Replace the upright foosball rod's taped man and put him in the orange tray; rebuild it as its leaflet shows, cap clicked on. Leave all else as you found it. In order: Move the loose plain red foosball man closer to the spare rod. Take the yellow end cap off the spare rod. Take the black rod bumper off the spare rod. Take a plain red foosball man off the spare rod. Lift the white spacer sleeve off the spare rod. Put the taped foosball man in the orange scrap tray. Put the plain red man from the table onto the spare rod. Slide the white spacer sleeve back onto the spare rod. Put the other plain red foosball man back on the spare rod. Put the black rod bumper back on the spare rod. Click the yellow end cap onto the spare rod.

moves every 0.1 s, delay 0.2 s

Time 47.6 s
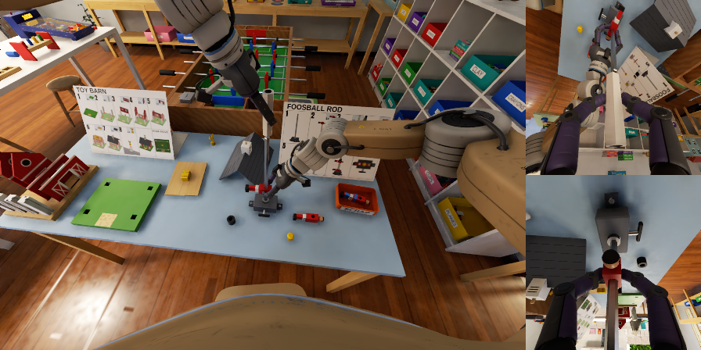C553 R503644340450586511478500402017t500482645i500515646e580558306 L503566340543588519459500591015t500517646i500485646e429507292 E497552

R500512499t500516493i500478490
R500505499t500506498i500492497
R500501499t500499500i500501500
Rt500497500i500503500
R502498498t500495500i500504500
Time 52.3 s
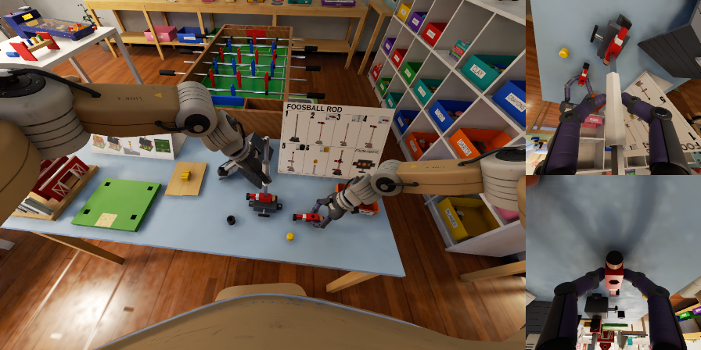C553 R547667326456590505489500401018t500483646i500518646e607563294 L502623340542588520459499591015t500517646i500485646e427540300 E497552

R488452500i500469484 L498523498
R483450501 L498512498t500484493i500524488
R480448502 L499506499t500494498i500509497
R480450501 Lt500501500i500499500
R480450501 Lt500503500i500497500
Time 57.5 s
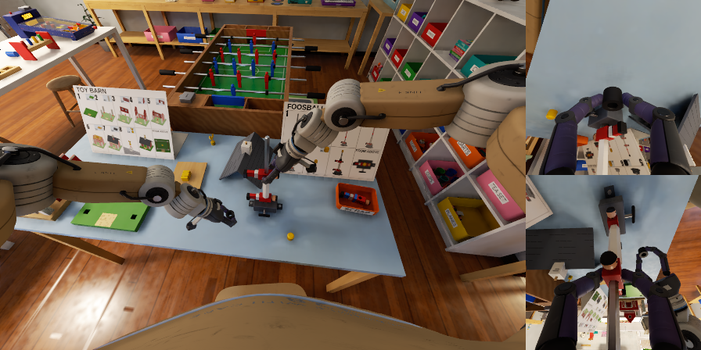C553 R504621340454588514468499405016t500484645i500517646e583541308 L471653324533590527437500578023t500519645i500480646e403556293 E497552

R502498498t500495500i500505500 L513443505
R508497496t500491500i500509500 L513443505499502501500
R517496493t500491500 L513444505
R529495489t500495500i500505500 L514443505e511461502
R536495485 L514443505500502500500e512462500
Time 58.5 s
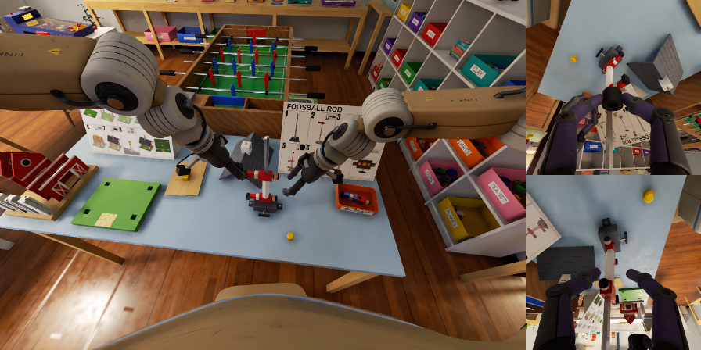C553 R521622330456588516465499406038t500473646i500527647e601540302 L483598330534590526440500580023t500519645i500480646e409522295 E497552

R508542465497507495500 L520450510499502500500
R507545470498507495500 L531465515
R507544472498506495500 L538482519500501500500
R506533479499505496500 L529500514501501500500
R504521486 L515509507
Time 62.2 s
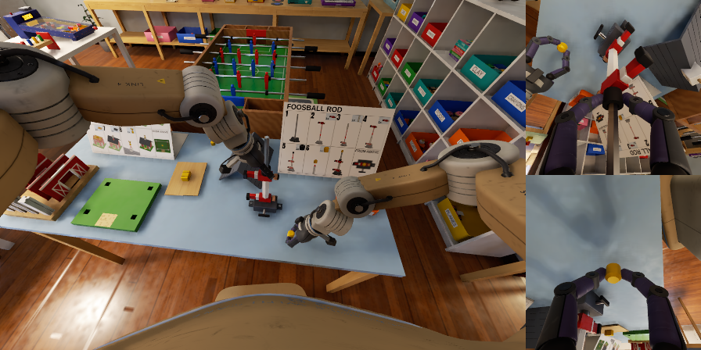C553 R525658309471594518448500415017t500483646i500516646e593562301 L502615341536591523444502583024t500520646i500479646e431534300 E497552

R490443512499505500500 L492496494t500510500i500491500
R491444512499505499500 L485495489i500493500
R490443512500506499500 L475493483t500506500
R490444511500506499500 L467490480
R490444511499505499500 L459486481
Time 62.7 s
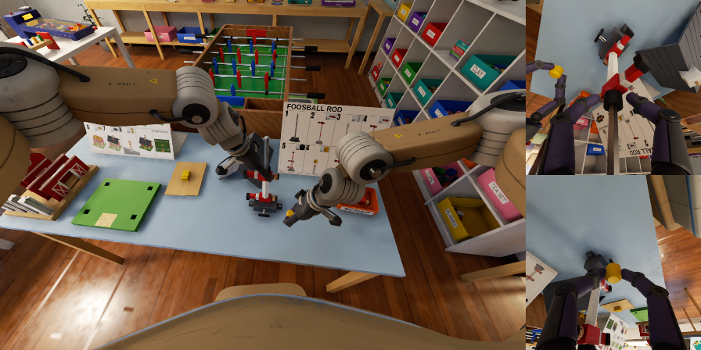C553 R521633314471594520442499419017t500483645i500516646e590546305 L499614339536590523444502583041t500529646i500471646e427533300 E497552

R490443512499505500500 L455482482e454486487
R490445511500505500500 L454480484e458485484
R491443511500506499500e489458493 L455479486e460486482
R491444511500506499500e487453489 L466484489
R490443512500506500500e488455486 L477489492
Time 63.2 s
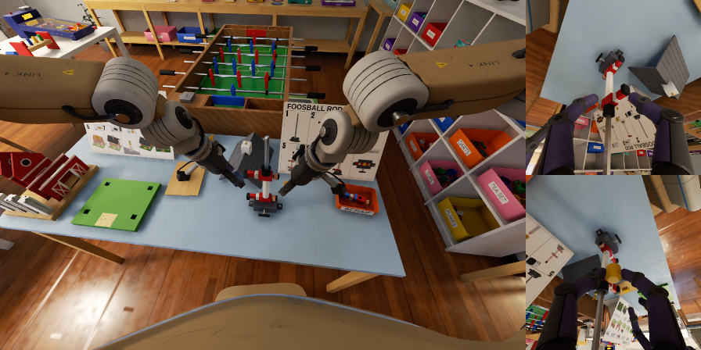C553 R517604321474594523434500425017t500483645i500516646e586526305 L478607329536590523443501582045t500531646i500470646e404527294 E497552

R489447514500505500500e485459484 L490494496
R487451519500505500500e479466485
R481464529500506500500e469480492
R477483535500506500500e462496500
R481499528
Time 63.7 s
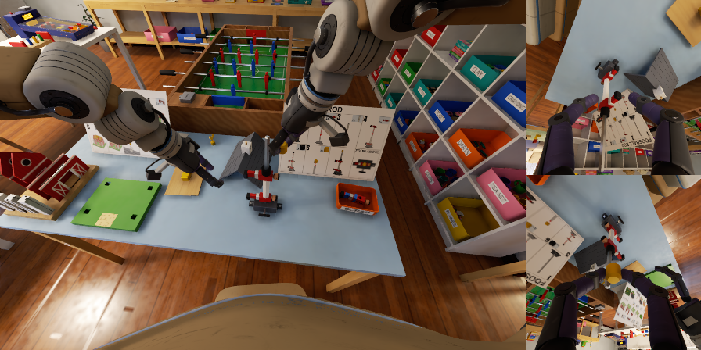C553 R511576329477594525427500432017t500483645i500516646e579503298 L468602327536590523444502583045t500531646i500470646e395524289 E497552

R490510514
R497509504
R501503499501501501500
hold
R501499499
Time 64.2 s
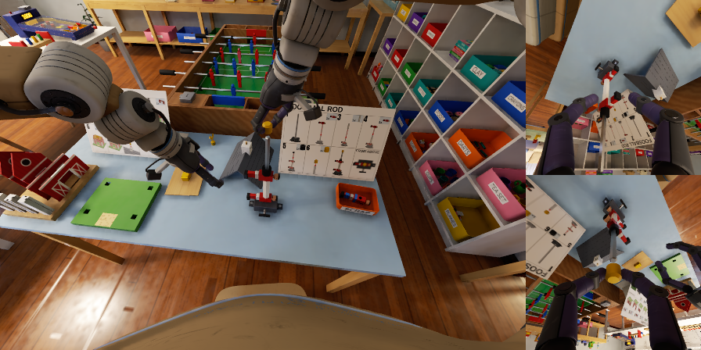C553 R503575341479594526423500436017t500483645i500516646e567504299 L468602326536590523444502583045t500531646i500470646e395524289 E497552

hold
hold
R502499499 L502499499
R503500498
L502498499
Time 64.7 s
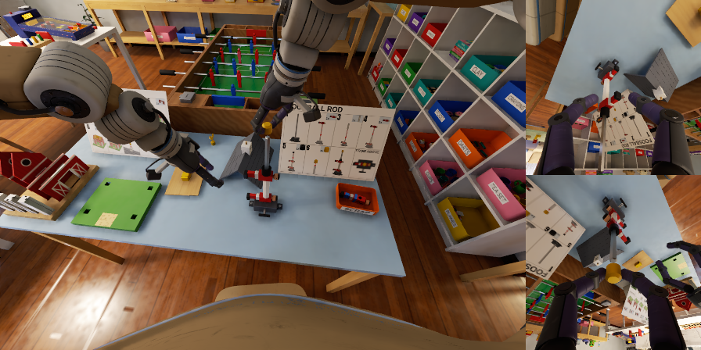C553 R503575341478594526423500437017t500483645i500516646e568504299 L468602327536590523444502583045t500531646i500470646e395524289 E497552

hold
hold
hold
R501501499t500525487i500462478
R501504499499500500500t500526486i500461476
R501506498t500527486
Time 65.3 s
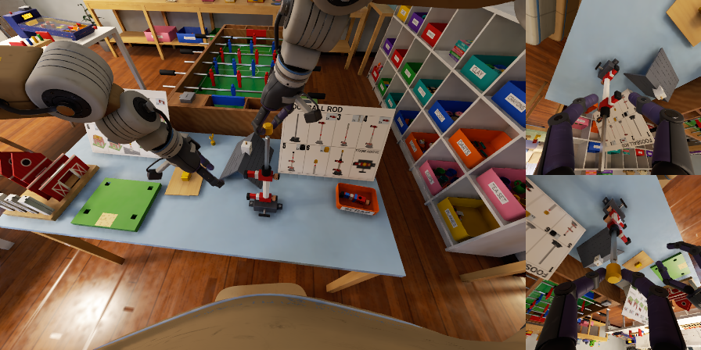C553 R504575341478594526423500437017t500483645i500516646e568504299 L468602327536590523444502583045t500531646i500470646e395524289 E497552

R501508498
R501509498
R501509499
R501508499
R501507498
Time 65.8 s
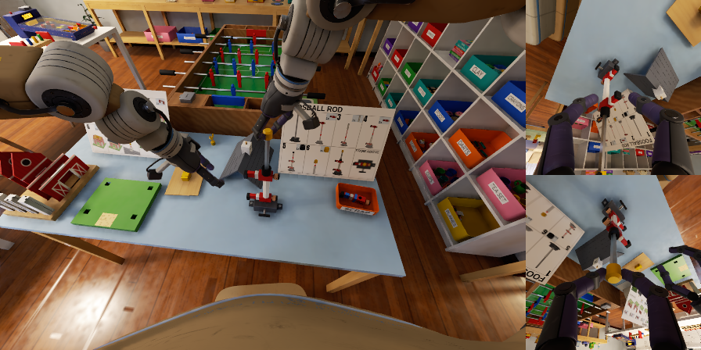C553 R504580341478594525423499437016t500484645i500516646e568507301 L468602327536590523444502583045t500531646i500470646e395524289 E497552

R501505499
R501504499
R501505499
R501505499
R501505499
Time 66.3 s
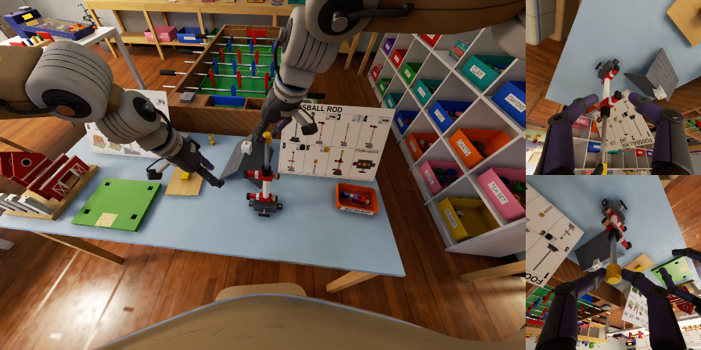C553 R504583341478594526423499437016t500484645i500516646e568508302 L468602327536590523444502583045t500531646i500470646e395524290 E497552

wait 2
R501503499t500514494i500478491
R501501499t500499500i500499500
R501501499t500498500i500502500
R501500499t500496500i500504500
Rt500491500i500508500
R501496498t500491500i500509500
R502491496i500507500
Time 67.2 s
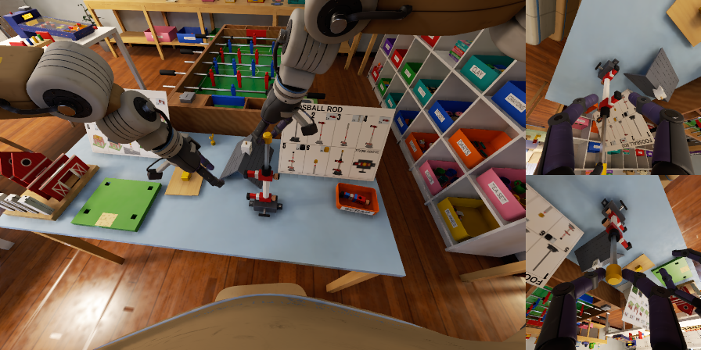C553 R504583341478594525423499437022t500481645i500519646e568509301 L468602327536590523444502583045t500531646i500470646e395524289 E497552

R505485494i500503500
R508477492t500500501
R512473488
R522477483
R532485478e533485488 L501499499
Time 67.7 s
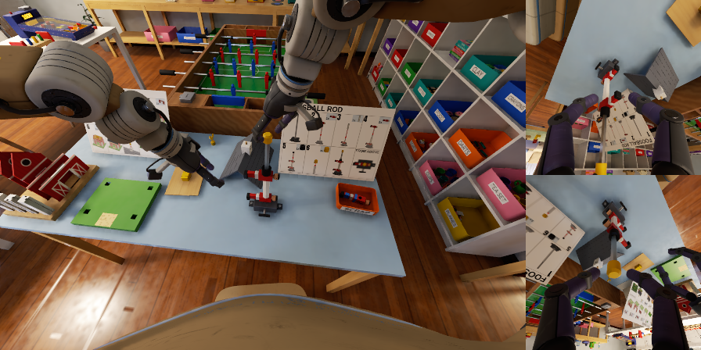C553 R506576338478594526423499437039t500472646i500527646e572504299 L468602327536590523444502583045t500531646i500470646e395524289 E497552

R540491474e540485484
R543495472e543492484
R541498473e541500487
R538499475e538502487
R528499482
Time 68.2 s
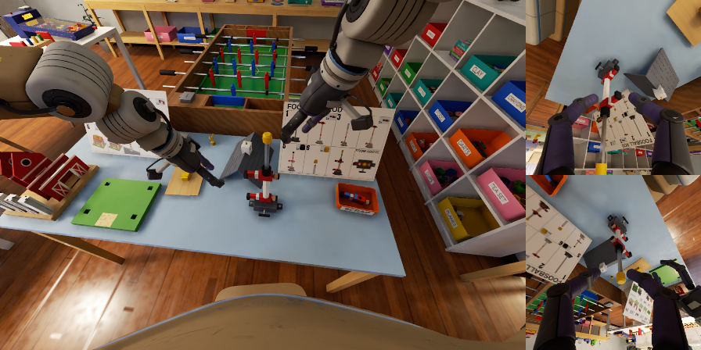C553 R521570328478594526423499437038t500473646i500527646e588498293 L468602327536590523444502583045t500531646i500470646e395524289 E497552

R518499488
R508499493
hold
hold
R500499499
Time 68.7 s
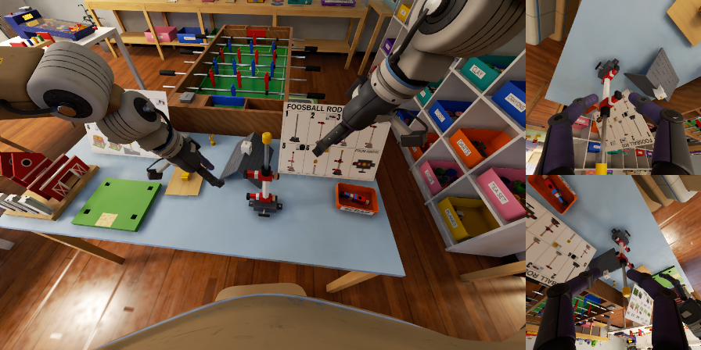C553 R534570320478594526423499437038t500473646i500527646e601499288 L468603327536590523444502583045t500531646i500470646e395524289 E497552

hold
hold
hold
hold
hold
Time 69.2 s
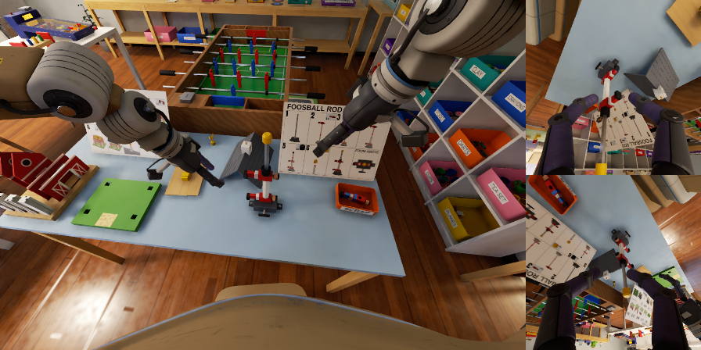C553 R534570320478594525423499437038t500473646i500527646e601499288 L468603327536590523444502583045t500531646i500470646e395524289 E497552

hold
hold
hold
hold
hold
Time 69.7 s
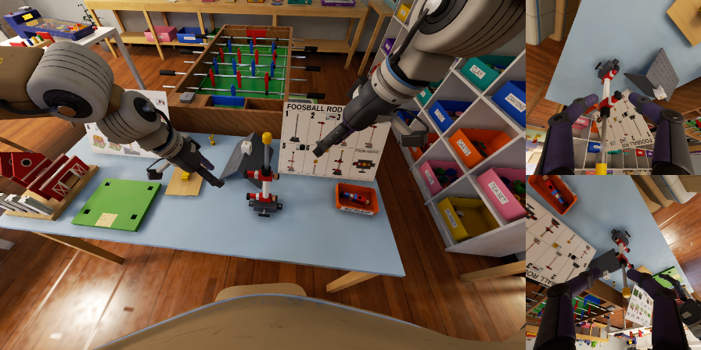C553 R534570320478594525423499437038t500473646i500527646e601499288 L468603327536590523444502583045t500531646i500470646e395524289 E497552

done
